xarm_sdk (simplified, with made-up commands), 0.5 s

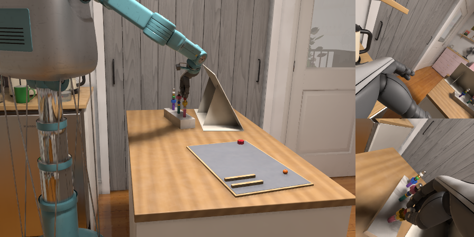R 328 -506 155, -1 -1 -100, 82 57 -1, 4, tips 15 38 123, 23 58 125, 6 56 125. L 326 252 299, -8 -93 -37, -99 4 12, 96, tips 15 12 123, 21 -106 124, 4 -106 125. Base. Camera -1132 -957 463, 91 31 -27, 32 -95 2
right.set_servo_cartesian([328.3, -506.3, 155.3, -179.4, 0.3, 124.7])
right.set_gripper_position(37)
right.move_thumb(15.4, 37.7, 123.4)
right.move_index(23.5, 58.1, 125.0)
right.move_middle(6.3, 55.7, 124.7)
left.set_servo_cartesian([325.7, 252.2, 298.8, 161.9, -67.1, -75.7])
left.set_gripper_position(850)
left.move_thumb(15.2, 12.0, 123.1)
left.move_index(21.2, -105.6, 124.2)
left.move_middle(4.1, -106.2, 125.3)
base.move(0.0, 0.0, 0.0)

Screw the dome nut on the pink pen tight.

right.set_servo_cartesian([328.9, -502.7, 155.9, -179.8, 0.1, 80.5])
right.set_gripper_position(0)
right.move_thumb(16.4, 48.6, 119.9)
right.move_index(22.0, 50.7, 122.8)
right.move_middle(5.5, 48.9, 122.0)
left.set_servo_cartesian([325.7, 252.3, 298.7, 161.9, -67.0, -75.7])
left.move_thumb(15.1, 11.9, 123.1)
